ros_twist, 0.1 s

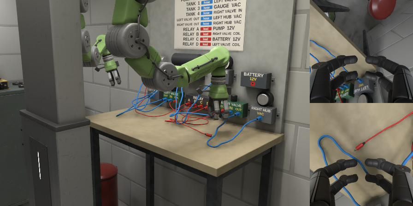R 476 -234 72, 2 -2 -100, 62 79 0, 14, tips 18 -15 131, 18 15 131, -18 15 130, -18 -15 130. L 490 469 133, 22 -19 -96, 65 76 0, 14, tips 19 15 130, 18 -15 130, -18 -15 130, -18 15 130. Base. Camera -514 -889 395, 68 70 -21, 72 -69 0

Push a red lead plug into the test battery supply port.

right_twist: {linear: {x: -0.047, y: 0.088, z: -0.042}, angular: {x: 0.04, y: 0.08, z: -1.48}}
right_gripper: {position: 0.014}
right_thumb: {thumb_x: 0.000, thumb_y: 0.000, thumb_z: 0.000}
right_index: {index_x: 0.000, index_y: 0.000, index_z: 0.000}
right_middle: {middle_x: 0.000, middle_y: 0.000, middle_z: 0.000}
right_ring: {ring_x: 0.000, ring_y: 0.000, ring_z: 0.000}
left_twist: {linear: {x: 0.000, y: 0.000, z: 0.000}, angular: {x: 0.00, y: 0.00, z: 0.00}}
left_gripper: {position: 0.014}
left_thumb: {thumb_x: 0.000, thumb_y: 0.000, thumb_z: 0.000}
left_index: {index_x: 0.000, index_y: 0.000, index_z: 0.000}
left_middle: {middle_x: 0.000, middle_y: 0.000, middle_z: 0.000}
left_ring: {ring_x: 0.000, ring_y: 0.000, ring_z: 0.000}
cmd_vel: {linear: {x: 0.000, y: 0.000}, angular: {z: 0.00}}
